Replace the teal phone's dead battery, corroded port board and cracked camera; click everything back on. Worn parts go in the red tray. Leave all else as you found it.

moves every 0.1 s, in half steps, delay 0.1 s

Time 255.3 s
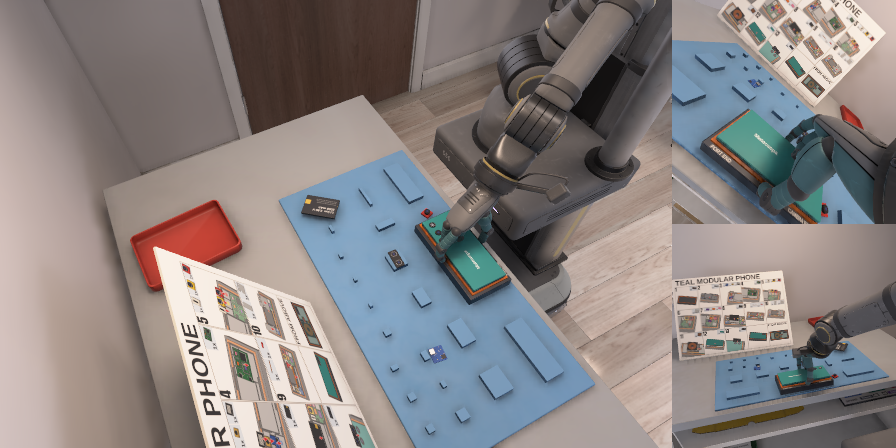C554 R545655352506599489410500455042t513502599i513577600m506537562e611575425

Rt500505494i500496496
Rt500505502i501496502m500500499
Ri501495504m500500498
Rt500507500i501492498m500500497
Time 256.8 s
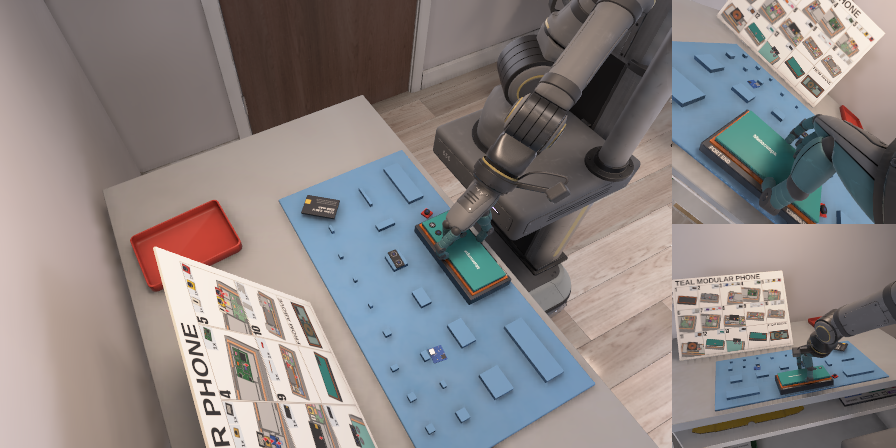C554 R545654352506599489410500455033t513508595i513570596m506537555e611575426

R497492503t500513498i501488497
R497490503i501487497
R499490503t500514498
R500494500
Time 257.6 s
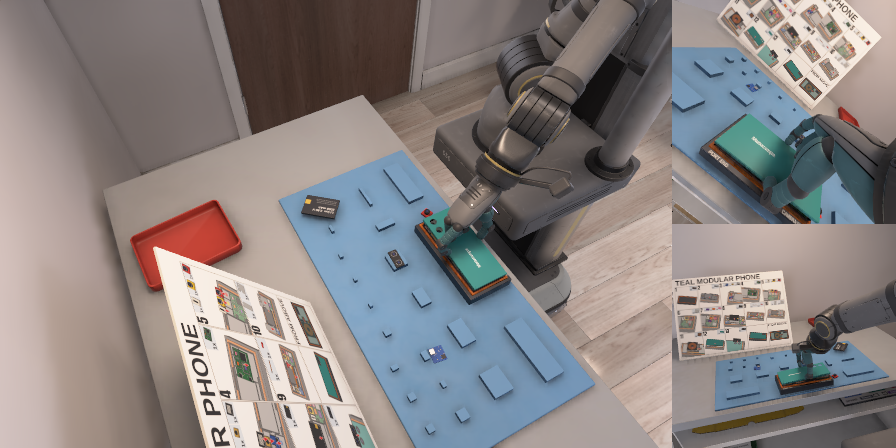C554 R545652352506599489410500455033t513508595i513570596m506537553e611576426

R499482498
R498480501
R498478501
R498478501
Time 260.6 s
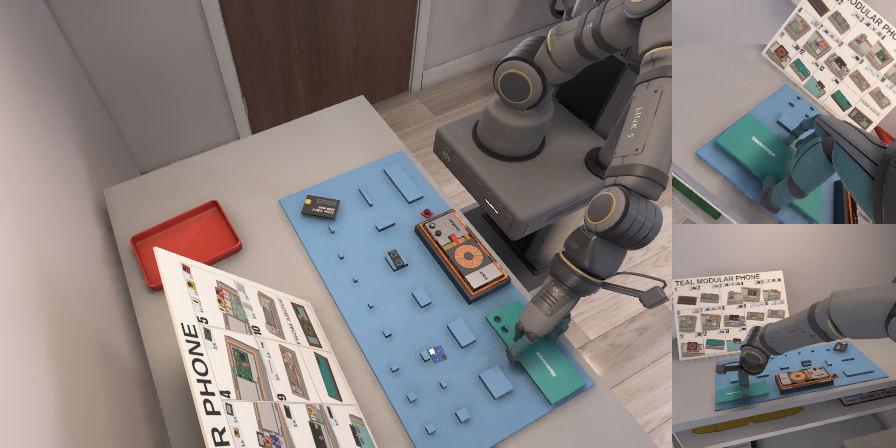C554 R564659312509598484411501455034t513508595i513570596m506538552e609583402

R498490501t500499502i500502503
R498484501t501497504i500503504
R498480501t500494507i500505507m500499504
R498474501i500507505m500498506
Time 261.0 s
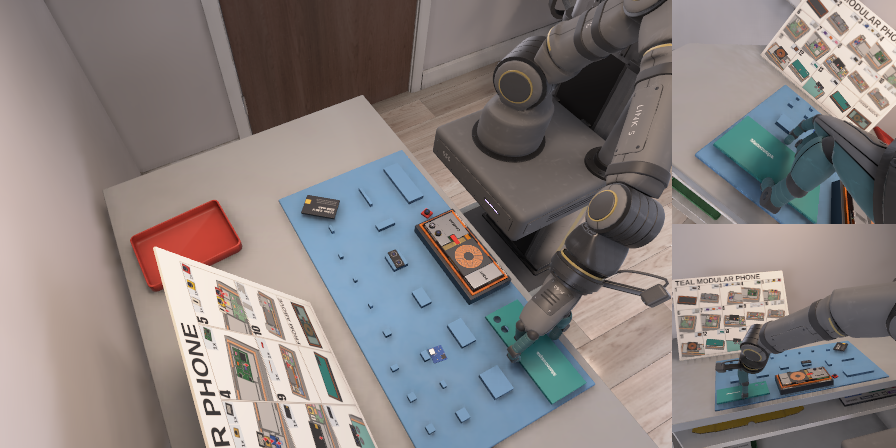C554 R564657313509598484411501455039t513504600i513574601m506538553e608583403

R498472501t500496503m500499507
R499478503t500497501m500500505
Ri500501500m500500504
hold
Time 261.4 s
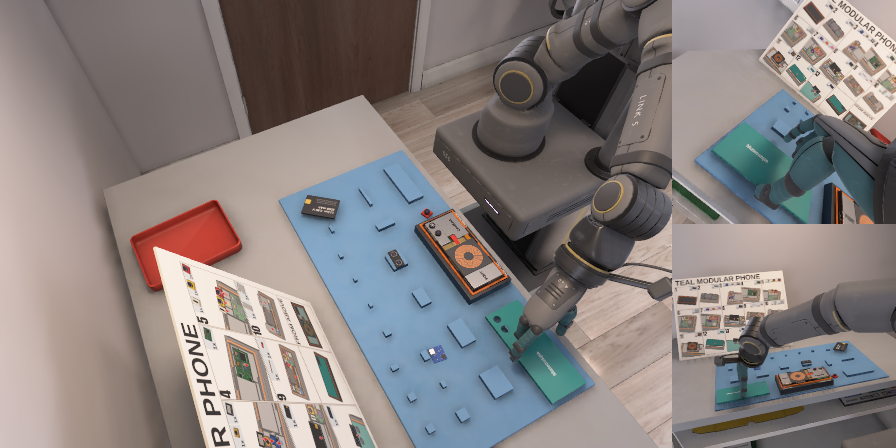C554 R564654313509598484411501455046t513499603i513579604m506537561e608582404

hold
hold
R491480511t500503496i500496494
R484460527502500499500t500504494
R472450554t500504494i500496494
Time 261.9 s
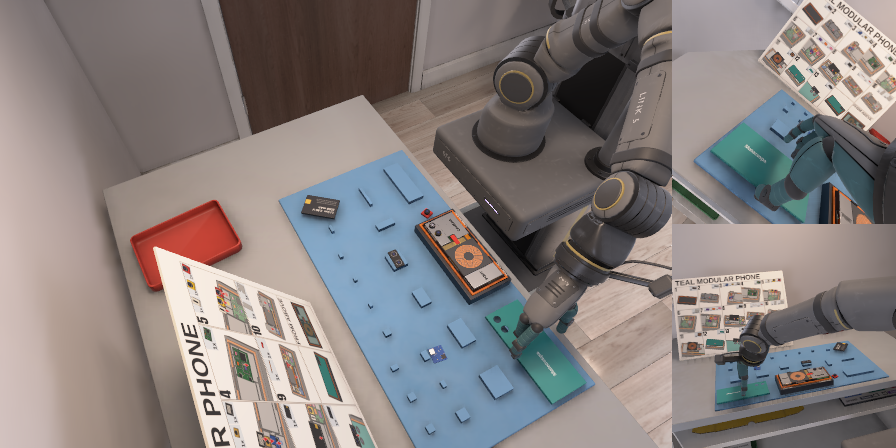C554 R563651314509598484411501455041t513502600i513575600m506536562e607580406

R461452577504500501500t500504494i500496494
R454464594t500504497i500498499
R448472602505500502500t500505500i500496500
R449484604507500502500t500502498i500500499
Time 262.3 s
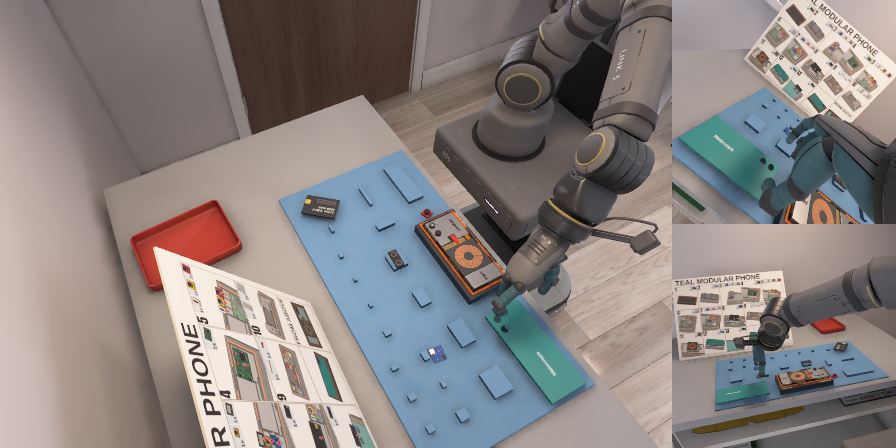C554 R557644327508599485411501455035t513507595i513572596m506536562e601574418

R449492604t500503500i500496498
R453502598506502500500t500507499i500493498m500500498
R460508586504502501500t500498499i500501499m500500501
R469520564t500499500i500501500m500500501
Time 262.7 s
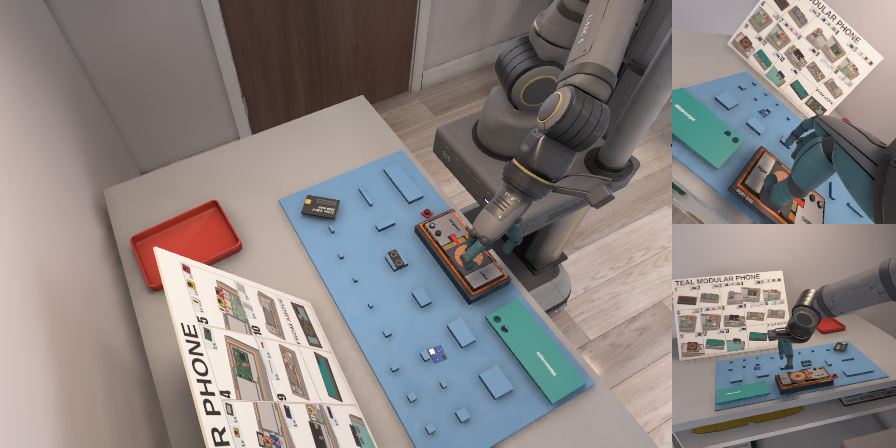C554 R549644343508599488411502455028t513511594i513567594m506536561e602572429

R479532539503500501500t500502500i500498499m500500499
R489530518t500498500i500502500m499500500
Rt500502500i500498500m500500499
Rt500506499i501495499m500500498
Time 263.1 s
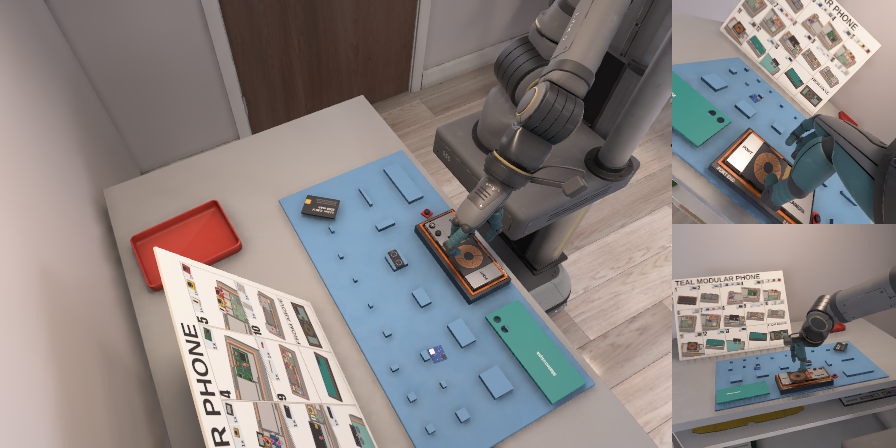C554 R547648348507599489411502455030t513510594i513568594m505536562e602572430

Rt500509499i501491498m500500497
R499500503i501494498m500500497
Rt500493498i499508500m500500503
Rt500490499
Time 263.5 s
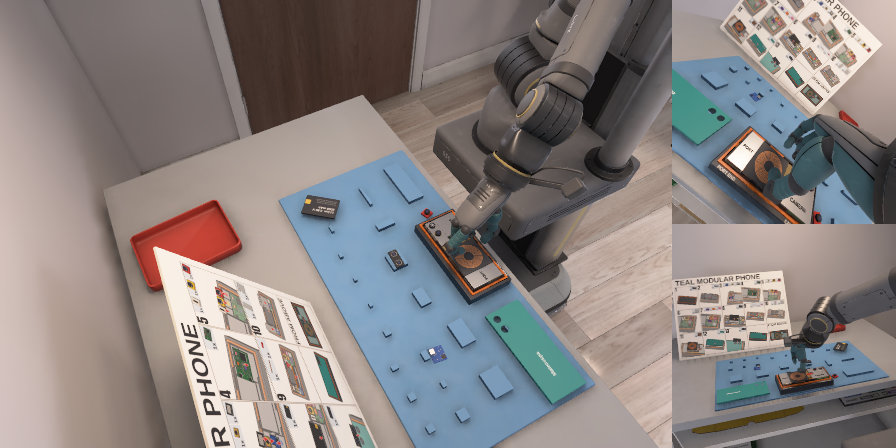C554 R547648348507599490411502455021t513516593i514563592m505536559e602572430

hold
hold
hold
hold
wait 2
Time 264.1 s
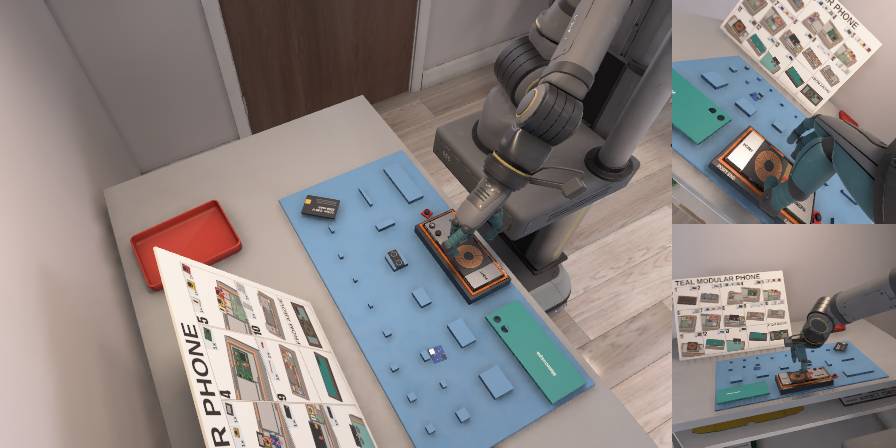C554 R547648348507599490411502455033t513507593i513571593m505536563e603572430

R497512499
R497524499
R498532501
R498530501
R498526501
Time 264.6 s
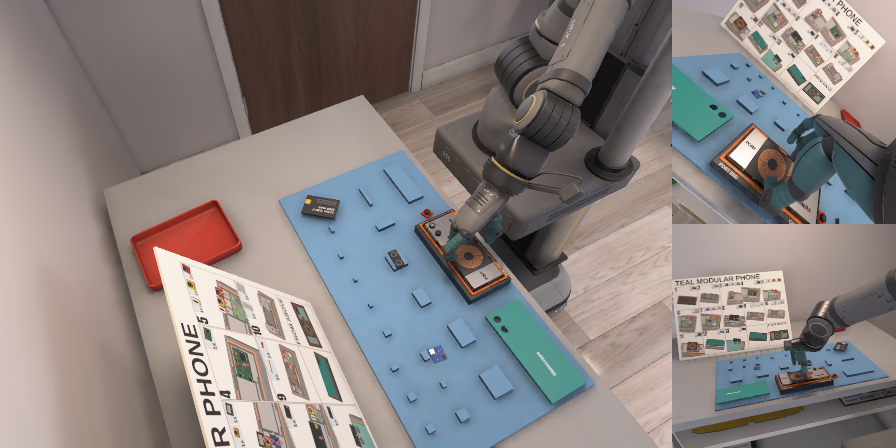C554 R547652348507599490411502455033t513507593i513571593m505536563e601572428

R498520501
R498514501
R498510501
hold
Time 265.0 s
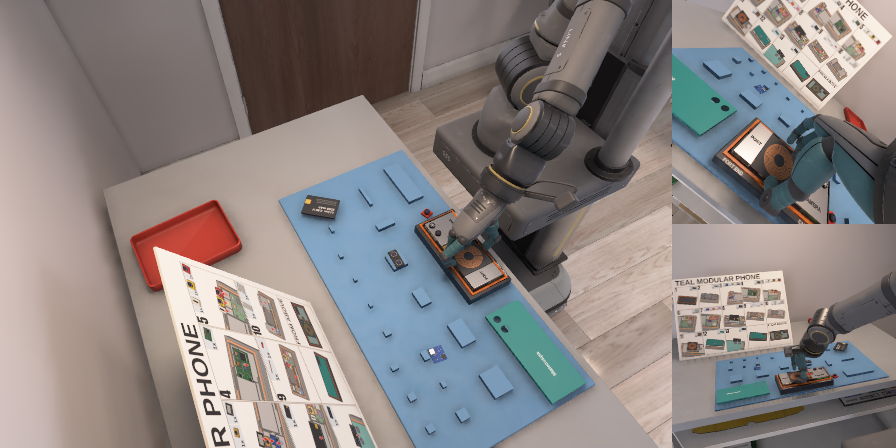C554 R547655348507599490411502455033t513507593i513571593m505536563e600572427

hold
hold
hold
Rt500506498i500495499
hold
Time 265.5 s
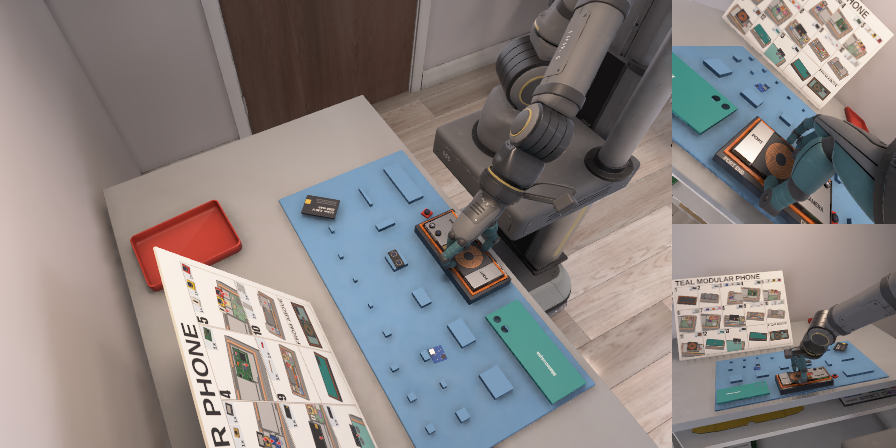C554 R546656348507599490411502455032t513508592i513570593m505536563e600572427

Rt499500499
Rt499501500i500499500
Rt500507500i501495499m500500498
Rt500504500i500498500m500500497
Rt500506498i501496498
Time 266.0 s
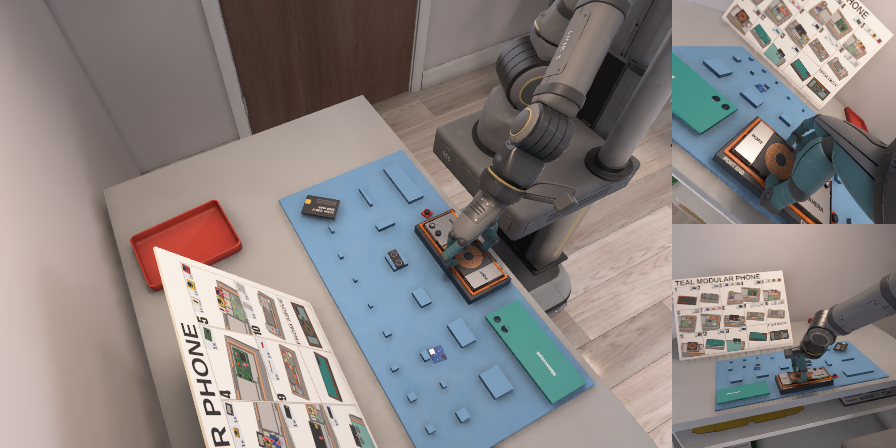C554 R547656348507599489411502455030t513509592i513567592m505536561e600572427

Rt500507498m500500498
Ri501495498m500500498
Rt500507498i501494498
hold
Rt500509498i501492498m500500498
hold
Rt500510498i501491498
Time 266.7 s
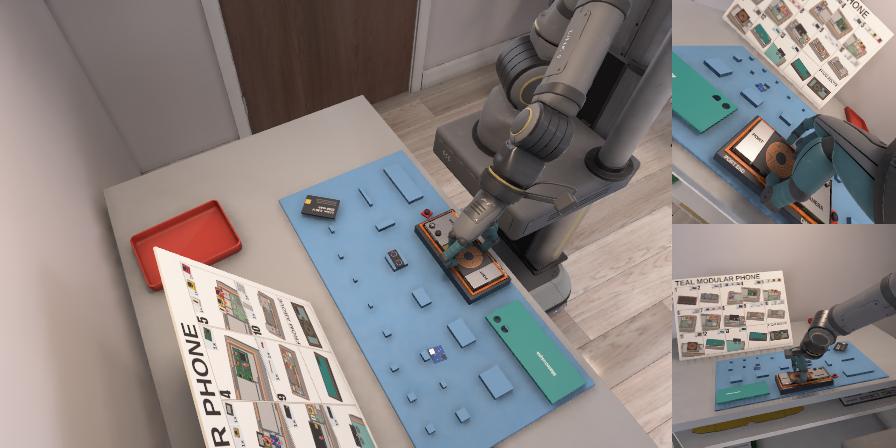C554 R547656348507599490411502455029t514510592i513568591m505536556e600572427

hold
Rt500511497i501489497m500501499
hold
Rt500513497i501488497m500501498
hold
Rt501514496i502487496
hold
Rt501515496i502486496m500500499
hold
R496498499
R496496499
R496494499
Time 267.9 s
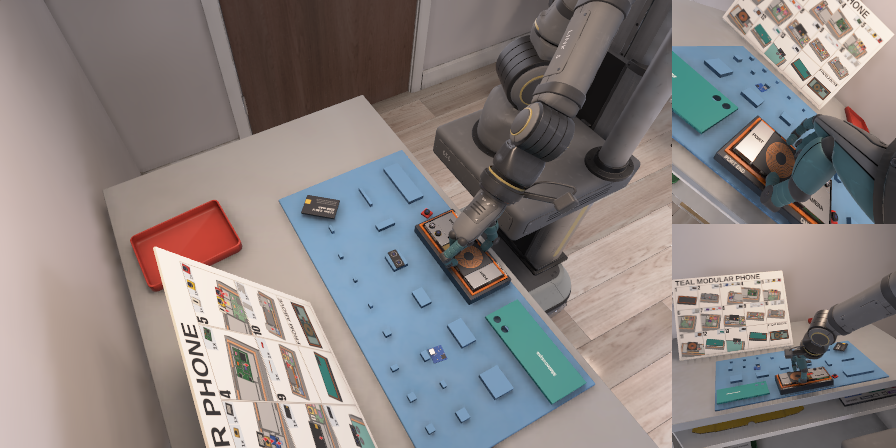C554 R547656348507599490411502455029t513511592i513568592m505538553e600572427

R496492499
R496490499
R496488501t501517495i503484495m500500499
R496486499
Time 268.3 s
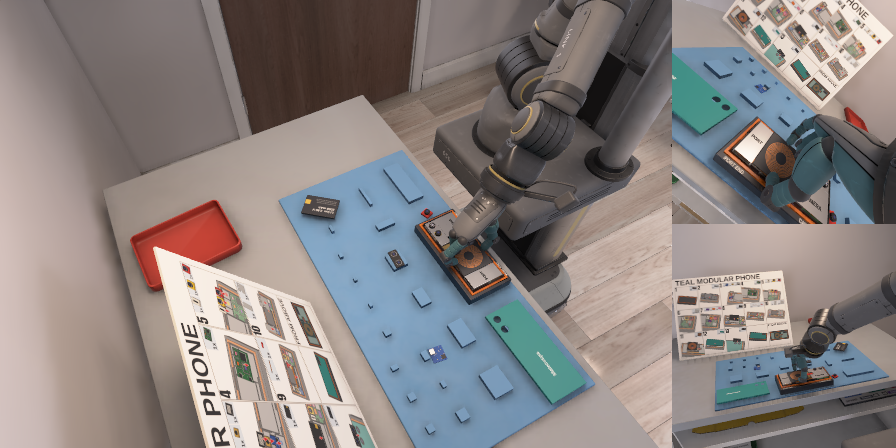C554 R547655348507599490411502455018t514518590i514559589m505538553e601572427

R498482501t501508498i501494499
R498480501t500491502i498509504m500499507
R498484501t499489503
hold
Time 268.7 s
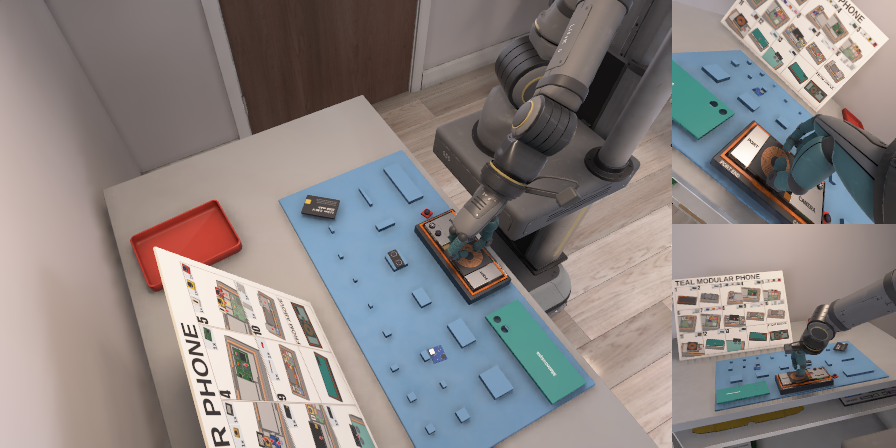C554 R546652348507599489411501455011t514523589i515557590m505537556e601572429

Rm500500504
Rm500500503
Rt499496500i499504500
R498496501t499491502i499509502
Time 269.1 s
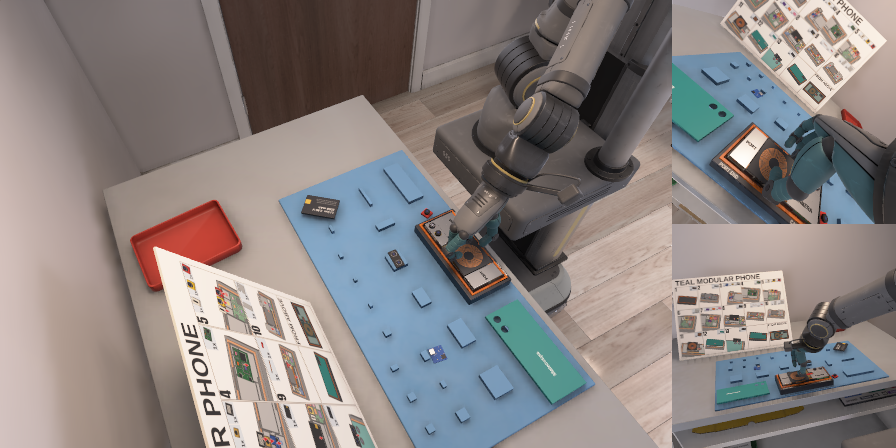C554 R546651348507599489411502455021t513516591i514563591m505536562e601572429

R498494501t499491502
R498490501
R498488501
R498486501
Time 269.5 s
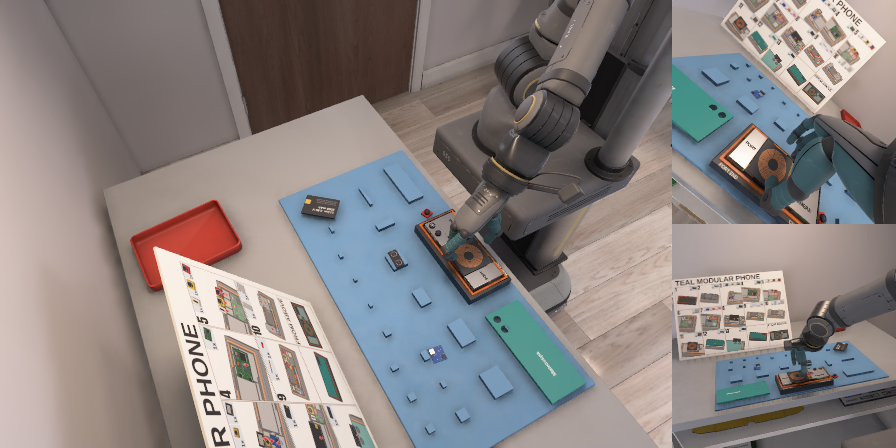C554 R546650348507599490411502455033t512508593i513571593m505537562e602572429

R498486501
R498490501
hold
hold
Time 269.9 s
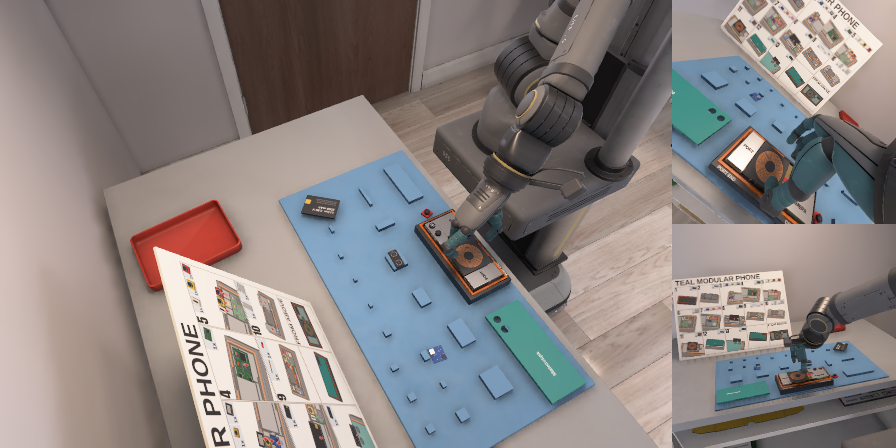C554 R546648348507599490411502455034t512507593i513571593m505537562e602572430

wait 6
R499498503i500501500
R497496503498500501500
hold
hold
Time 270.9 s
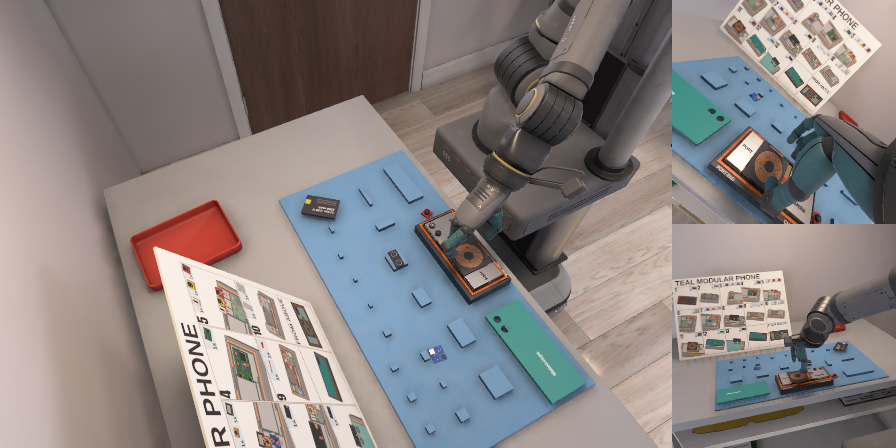C554 R546648348507599489411501455034t512507593i513571593m505537562e603572430

R498498501
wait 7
R499512503
R499524503499502498500
R499532503
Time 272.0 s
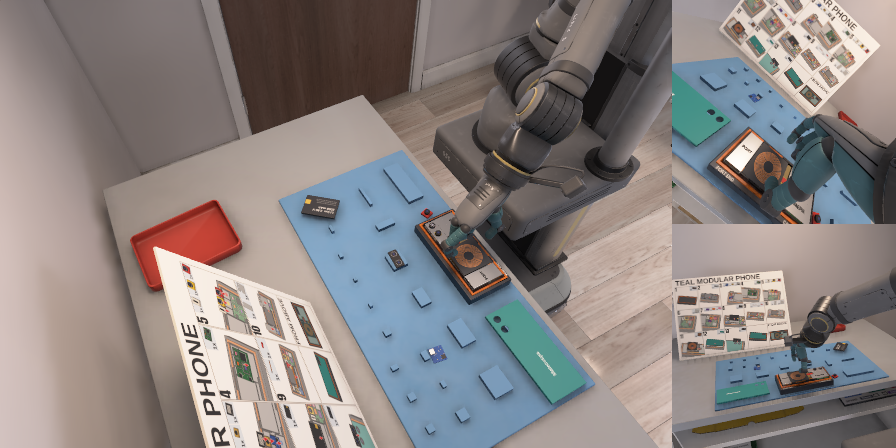C554 R546649348507599489411501455034t512507593i513571593m505537562e602572430

R500532500
R500526500
R498522501
R498514501
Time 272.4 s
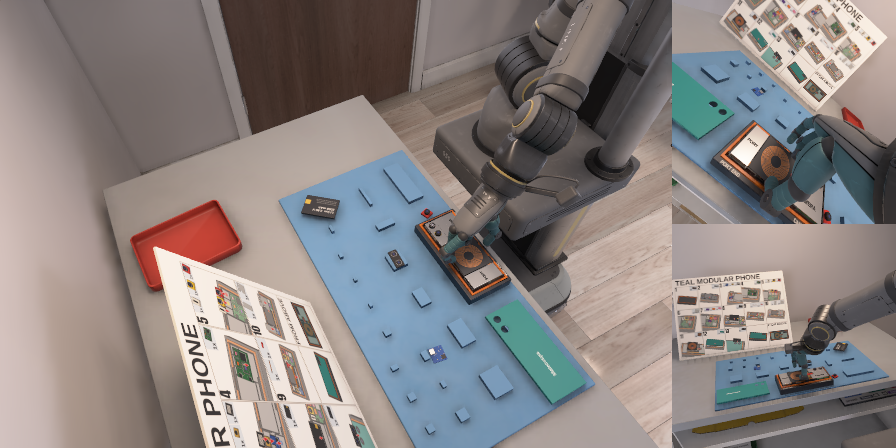C554 R546654348507599489410501456034t512507593i513571593m505537562e601572428

R498510501
hold
R498502501
hold
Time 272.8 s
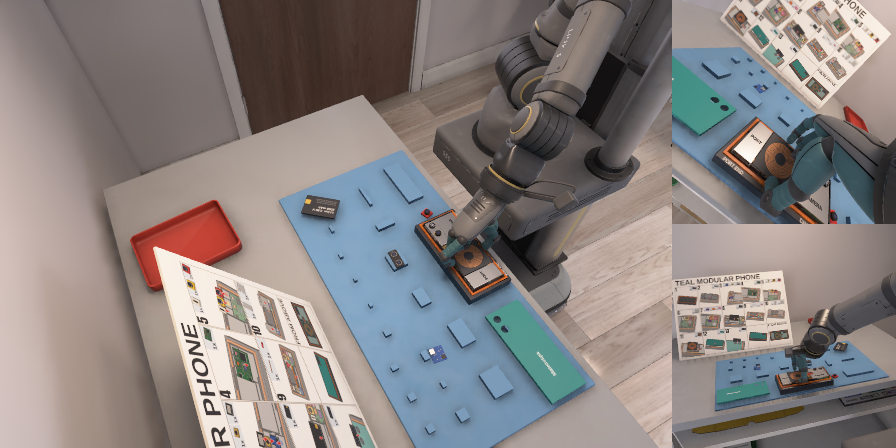C554 R547655348507599488410501456034t512507593i513571593m505537562e601572427

hold
Rt501506498i501495498
hold
Ri500495499
Ri500499500
